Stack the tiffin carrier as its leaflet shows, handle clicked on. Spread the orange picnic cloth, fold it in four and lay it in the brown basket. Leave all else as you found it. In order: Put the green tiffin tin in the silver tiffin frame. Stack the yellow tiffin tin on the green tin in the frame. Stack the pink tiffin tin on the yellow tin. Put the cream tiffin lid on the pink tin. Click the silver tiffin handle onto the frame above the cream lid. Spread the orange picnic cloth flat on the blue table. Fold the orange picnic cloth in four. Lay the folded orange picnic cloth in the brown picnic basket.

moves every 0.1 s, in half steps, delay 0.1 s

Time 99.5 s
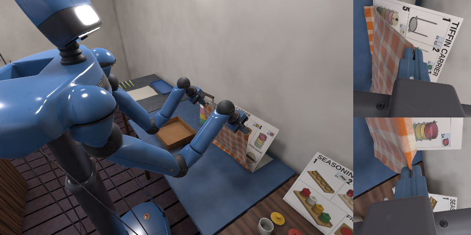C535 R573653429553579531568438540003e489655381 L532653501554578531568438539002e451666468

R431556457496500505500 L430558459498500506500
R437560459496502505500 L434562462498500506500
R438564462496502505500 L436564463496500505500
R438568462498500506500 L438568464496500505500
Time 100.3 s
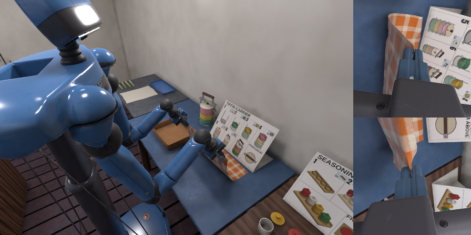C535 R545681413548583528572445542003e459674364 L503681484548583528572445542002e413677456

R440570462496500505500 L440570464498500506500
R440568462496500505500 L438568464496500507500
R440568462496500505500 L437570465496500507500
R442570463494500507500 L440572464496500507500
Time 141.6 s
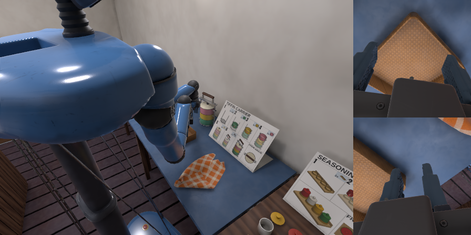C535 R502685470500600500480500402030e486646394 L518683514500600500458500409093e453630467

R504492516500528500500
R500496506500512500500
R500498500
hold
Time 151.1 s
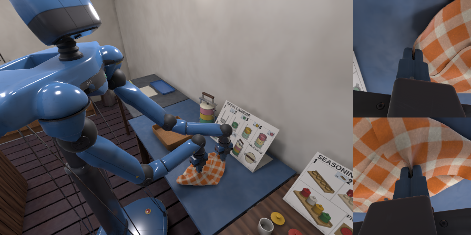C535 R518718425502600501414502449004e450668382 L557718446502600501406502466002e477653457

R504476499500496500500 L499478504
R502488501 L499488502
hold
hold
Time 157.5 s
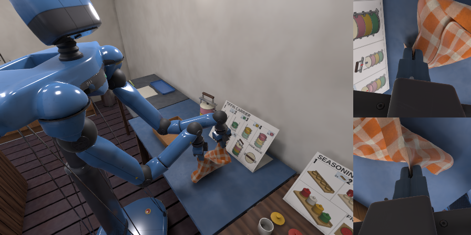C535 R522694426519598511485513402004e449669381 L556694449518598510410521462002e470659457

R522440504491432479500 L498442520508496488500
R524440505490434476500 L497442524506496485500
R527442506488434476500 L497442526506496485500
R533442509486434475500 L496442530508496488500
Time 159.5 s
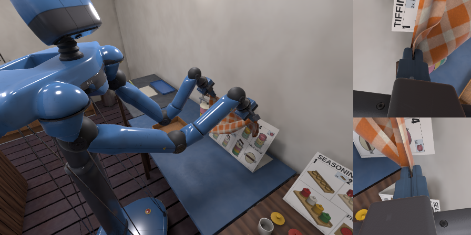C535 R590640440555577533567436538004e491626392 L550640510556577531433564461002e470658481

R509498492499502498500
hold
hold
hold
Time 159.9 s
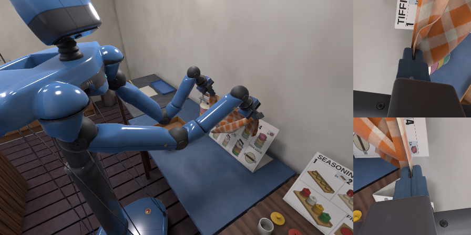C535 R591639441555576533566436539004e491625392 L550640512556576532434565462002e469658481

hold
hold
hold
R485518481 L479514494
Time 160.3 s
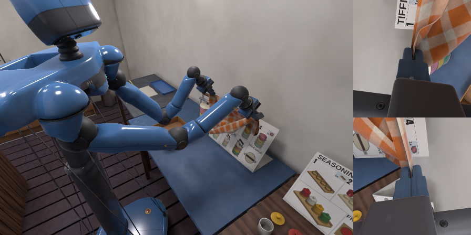C535 R591639441555576533566436539004e491626392 L550640512556576532434564462002e469658481

R467532470498502501500 L459530482499498502500
R447542458497502503500 L442540469499498504500
R433548450497504503500 L428546461498498506500
R426550446497504503500 L421548457498498506500
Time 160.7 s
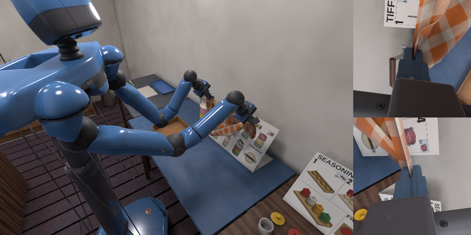C535 R584645437554577533567437539004e487635389 L543646508556577531433564461002e463664478

R426548446496504505500 L420548459498496506500
R429554449495502505500 L424552460498496506500
R433560452495502505500 L426558460498498508500
R435566452496504505500 L429564463
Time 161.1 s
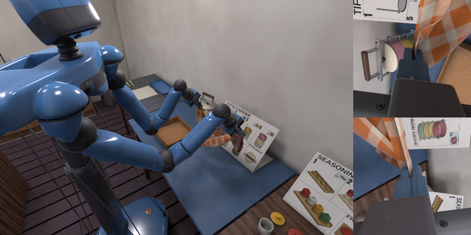C535 R566657426552580531568440541004e471655382 L524658497553580529431560460002e441674471

R436570455496504505500 L433568466500498506500
R438572455496502505500 L433570464498498506500
R440572456495502505500 L435572465498498506500
R442574456495504505500 L437572467498498506500
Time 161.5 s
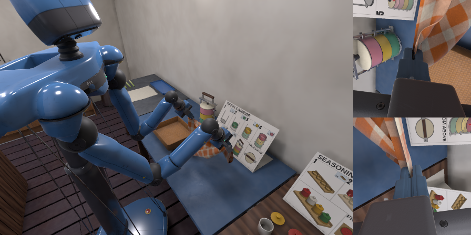C535 R552672417549582530571443542004e457666375 L510673488550582528429557459002e419678467

R441574458496504505500 L437574467498498506500
R441572458496502505500 L435574467498498506500
R440572456495502505500 L435572467498498508500
R438572455495502505500 L435570467498500508500
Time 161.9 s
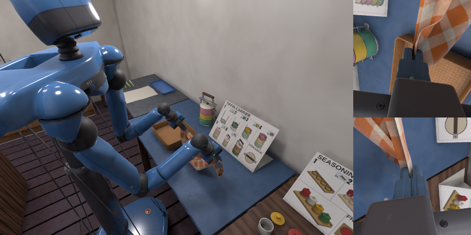C535 R540686411546584528573446542004e446672370 L499687482547584527428554457002e401677467

R439572458494504507500 L435570467498500508500
R439572458494504507500 L435572467497498510500
R439572458494502507500 L435574467497498510500
R439570458494502507500 L435572467497500510500
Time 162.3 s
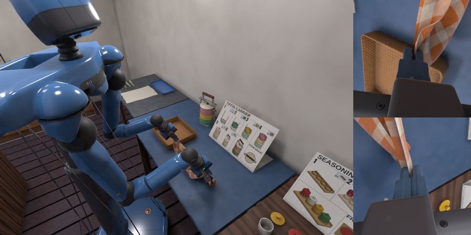C535 R527702403542587525575451544004e430677364 L485702474543587524425549456002e384672472

R439570458494502507500 L435570465496500507500
R440570456496502507500 L433572464496498507500
R439568458496504505500 L433570466
R443562461 L438562470501500504500
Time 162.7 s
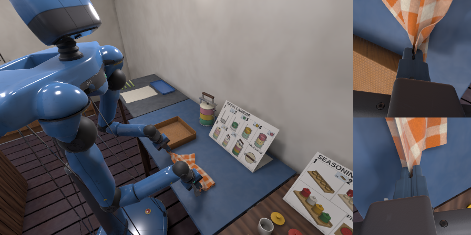C535 R513717395538590523577456545004e416678359 L472717466539590521423544454002e375667484

R448554464 L445554474501500504500
R460540472 L455542481
R473526480 L468528489
R485514487 L482514497
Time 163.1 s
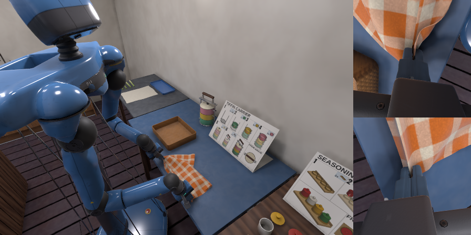C535 R502729388537590522578457545004e402677356 L460729459538590521422543454002e380664500

L491506504
hold
hold
hold
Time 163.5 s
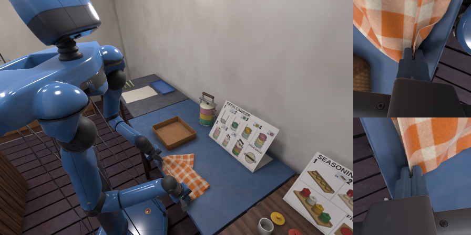C535 R500730387537590522578457545004e401677356 L459730458537590521422543454002e380664501

hold
R500500500500500500500
hold
hold
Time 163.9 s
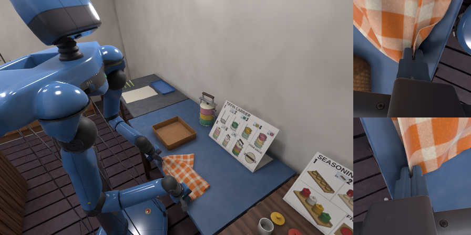C535 R500730388537590523578457545004e401677356 L459730458537590521422543454002e380664500

hold
R499500496498502499540
R499500496498502499540
R501500498500502500540
R501500498500502500540
R499500498500500500540
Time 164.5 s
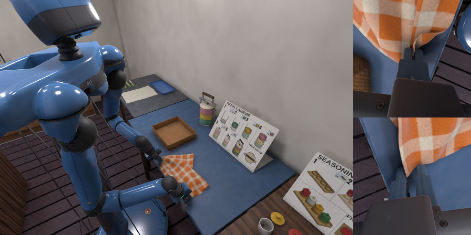C535 R501730388537590523578456545022e401677356 L458731459537590522422543454002e380664501

R498500499500500500540
R496502499499502502540
R491508495499502504538
hold
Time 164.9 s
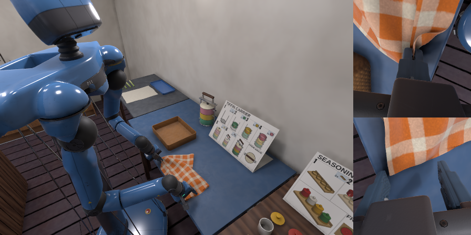C535 R502728389539589523577455545076e401677356 L458731459537591522422543454002e380664501

R480520490
hold
hold
hold
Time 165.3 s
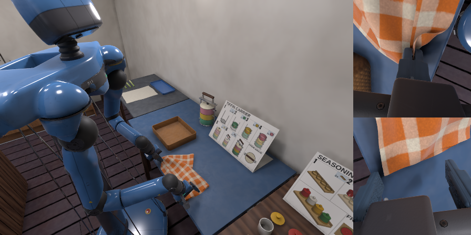C535 R503727389540589524577454544089e402677356 L459731459537591522422542454002e380664501

hold
hold
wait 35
R477522487496500507500 L499498496
R476502483493500509500 L502490492
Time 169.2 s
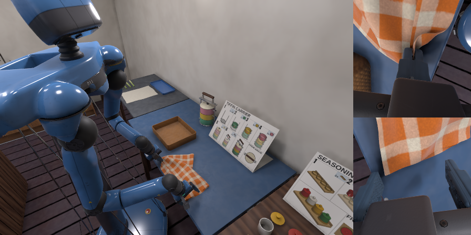C535 R503727389540589524577454544090e402677356 L458731459537591522422542454002e380664501

R482470482 L507480490
R500430492498502506500 L512456493498500501500
R511414497495502509500 L519434499496500505500
R521412500493500510500 L527420506496500507500
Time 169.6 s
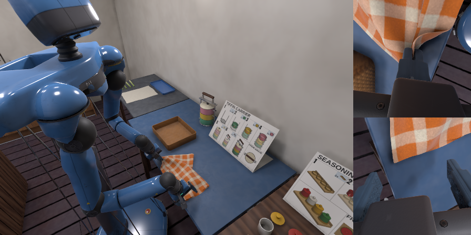C535 R500720386536591521579458545094e401677356 L460725457536591521422542454002e380665499

R525420499492500512500 L535414510496500507500
R531428501494500513500 L543418516495500509500
R534436504494500513500 L552424523495500511500
R536444506493500510500 L559432527494500513500
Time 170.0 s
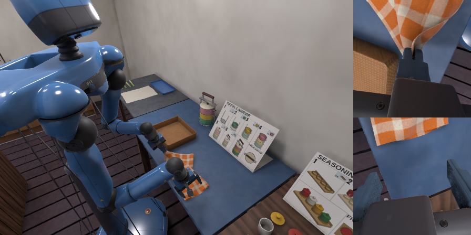C535 R505702386528594516582467547094e417678360 L467707460531594517419535453002e380669485

R537450508493500509500 L565440533495500511500
R539456509497500503500 L574446538494498498500
R541462510499500496500 L580452539494498486500
R537468508498500491500 L582464542496500484500
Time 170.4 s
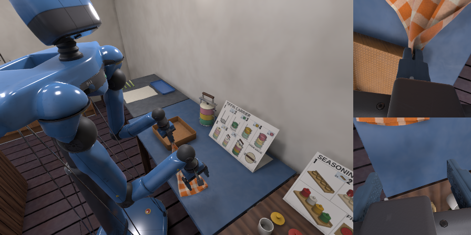C535 R514691387523596513584474548094e434676364 L482693466526596512418529451002e398676470

R533472509498500491500 L583478544
R529478508498500493500 L581496546502500501500
R527484506 L581512546504500509500
R526488505499502498500 L579524545502500515500
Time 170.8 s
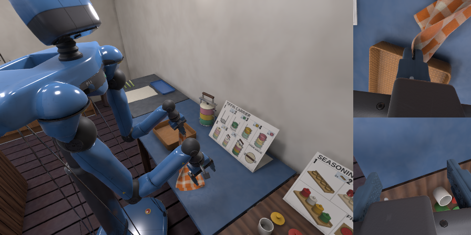C535 R521685389528595511582470549094e441674366 L501688476532594510419533451002e417678467

R521490506497502497500 L574532546499500516500
R517492505 L571538543498500514500
R513492504498500499500 L570542541499500510500
R510494503 L566552538
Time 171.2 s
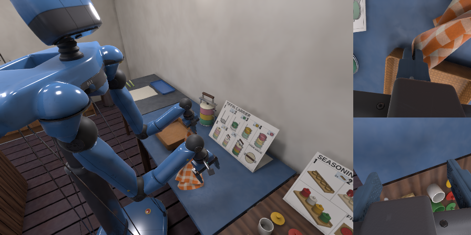C535 R527682390530595509582470549094e446672368 L520696487519598510416522451002e440674471

R508498502 L561562534
L552572529504500495500
R502498501 L543580525505500491500
R501498502 L532582518507500490500
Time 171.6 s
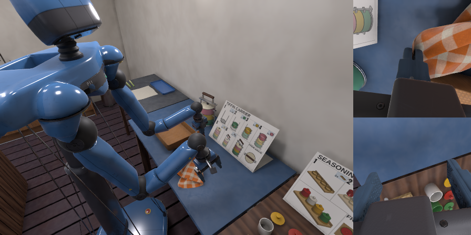C535 R528682390530595509582470549094e447672368 L532708494519598511416522451002e445672473

L522576510507500490500
L513562506505500491500
L508544502504500493500
L504524501
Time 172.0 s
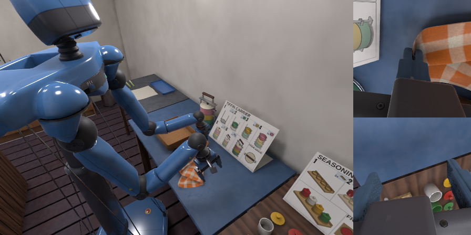C535 R529682391530595509582470549094e448672368 L538724497525596515417529452002e445673473

hold
L498502499
hold
hold
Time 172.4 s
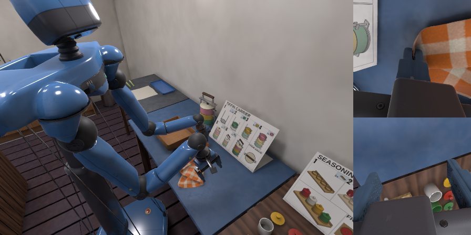C535 R529682391530595509582470549094e448672368 L539727497527595516418531452002e444673473

hold
hold
hold
hold
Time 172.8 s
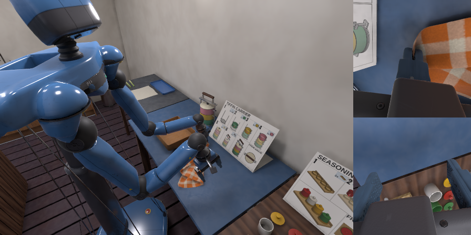C535 R529682391530595509582470549094e448672368 L539727497527595516418531452002e444673473

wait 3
R471512527505524504500
R442524556512548508500
R425530574516560511500
R419530581517566513500
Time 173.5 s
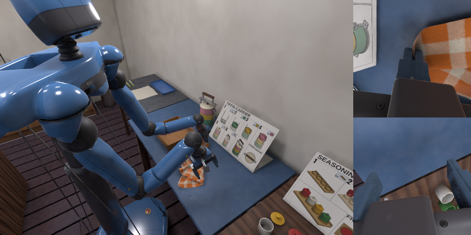C535 R521685399528596508592471526094e441674370 L539727497527595516418531452002e444673473

R416534582518568516500
R416534582520568516500
R418534583520566518500
R421532579517564521500
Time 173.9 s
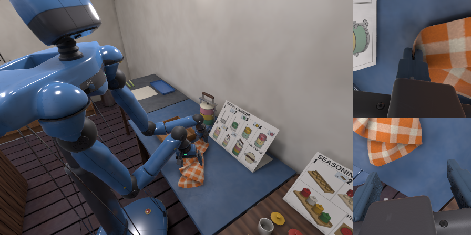C535 R502693418522597508594481472094e433675372 L539727497527595516418531452002e444673473

R428528569513556520500
R439524560510548517500
R454518545506536514500
R468512532503524511500
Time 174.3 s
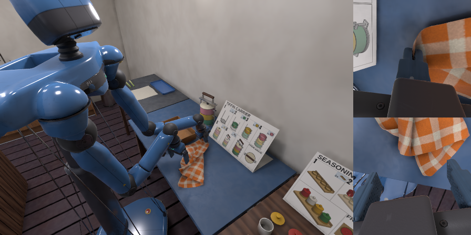C535 R489698431513599509578495438094e431675375 L539727497527595516418531452002e444673473

R485506516502514507500
hold
hold
R507530498496510505460
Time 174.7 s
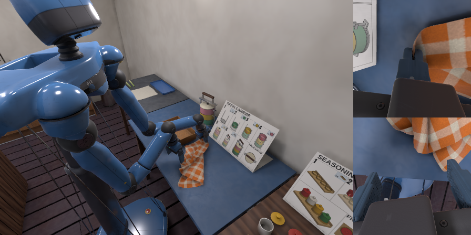C535 R485700436509599510570500429094e431675376 L539727497527595516418531452002e444673473

R515562498493524510460
R520574497490528512460
R520572497491528510500
R513560499494520507461
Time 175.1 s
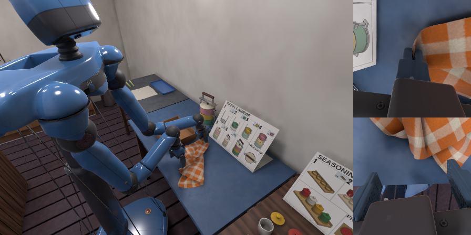C535 R488713435503600503557501418082e433674378 L539727497527595516418531452002e444673473

R506550500497510503500
R502546499498504501500
R501544498500502500500
R500536500
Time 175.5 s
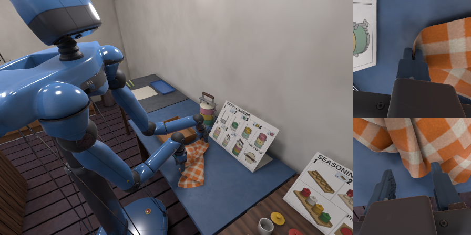C535 R490724435500600500551500414050e434674378 L539727497527595516418531452002e444673473

R500526500
R500514500
hold
hold
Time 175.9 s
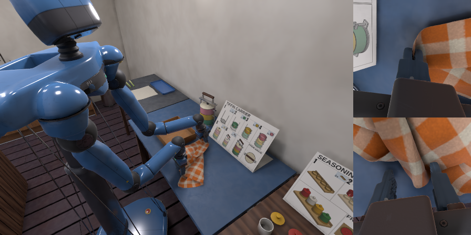C535 R490730435500600500550500414050e434674378 L539727497527595516418531452002e444673473

R498498499
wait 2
R500500500500500500460
R500500500500500500460
R500500500500500500460
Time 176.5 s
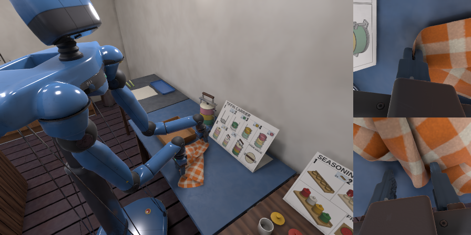C535 R490730435500600500550500414050e434674378 L539727497527595516418531452002e444673473

hold
R500498500500500500460
R500498500500500500473
hold
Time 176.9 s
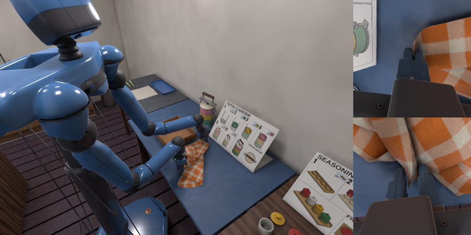C535 R490730435500600500550500414013e434674378 L539727497527595516418531452002e444673473

hold
hold
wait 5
R502480501500498500500 L500482500
R508460500501496498500 L502466501
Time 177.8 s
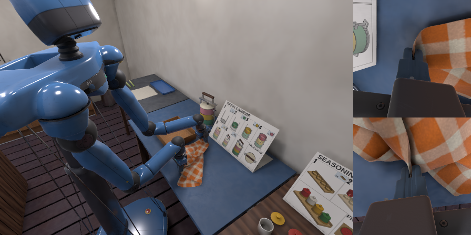C535 R490730435500600500550500414003e434674378 L539727497527595516418531452002e444673473

R512446501501496498500 L501454502
R510442501501496498500 L501452502501500498500
R508452500501496498500 L501460502
R506468500501496498500 L499474502
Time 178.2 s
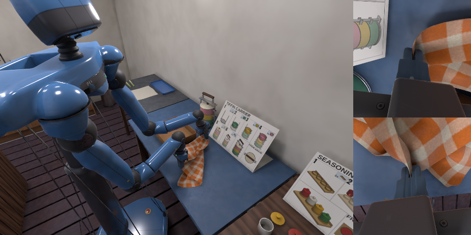C535 R492719435501600501553500415003e435674379 L539718497528595516418532452002e445673473

R504484501 L500488500
L500496500
hold
hold
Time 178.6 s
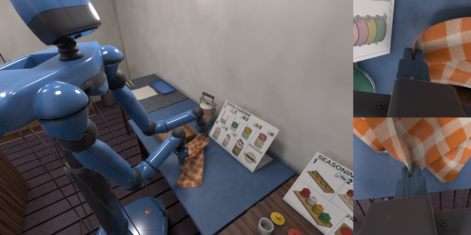C535 R493715435502600501554500416003e436673379 L539715498528595516418532452002e445672473

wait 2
R504474499504486495500 L500474500501500496500
R510444501506468487500 L502446501504500493500
R516420501505454481500 L501422502507500491500
R521406500505446476500 L501406504507500490500
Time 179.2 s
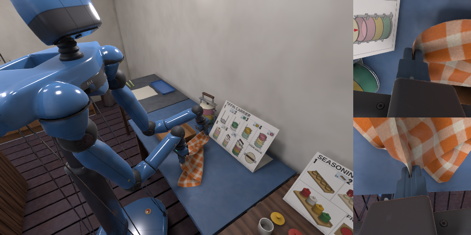C535 R494707435508600505567498426003e436673379 L539707498531593518419536453002e445673473

R529402502503444474500 L503400505508500488500
R537404502502444471500 L504402507508500488500
R547406503500446471500 L504408507507500490500
R555410503498450470500 L506412510507500490500
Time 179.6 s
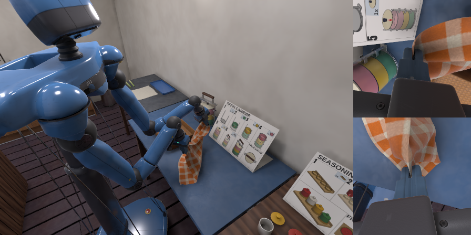C535 R500688435523596513589485456003e438673380 L540687499539589522423545455002e447672473

R563418504498454472500 L507418510507498490500
R572424504495458474500 L507424512505498491500
R577428505493462475500 L507430512505500491500
R579434506493466475500 L508434515505500491500
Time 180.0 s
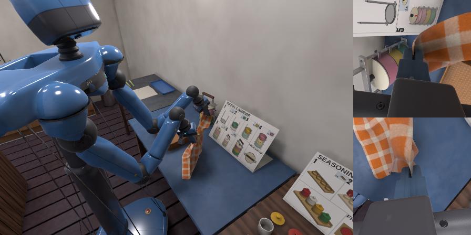C535 R516667436538590522593463494003e450667386 L541667501546584527427554457002e455668475

R584440505494470477500 L508440517504500493500
R588444506493472479500 L508444517505500495500
R592448505493474479500 L508450515506500493500
R594454506495478480500 L508454515504500493500
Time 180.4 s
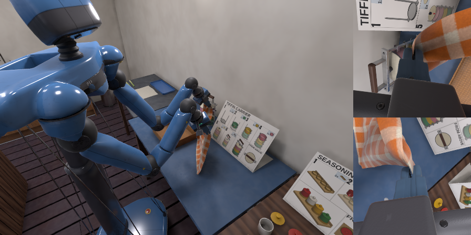C535 R533655437545585526586450515003e459661389 L543655505550581529430558459002e460666476

R596460507497482482500 L510458515502500494500
R596464505496484484500 L510464517501500496500
R598470505496486486500 L509470519503500497500
R600474506495488488500 L510474517503500497500
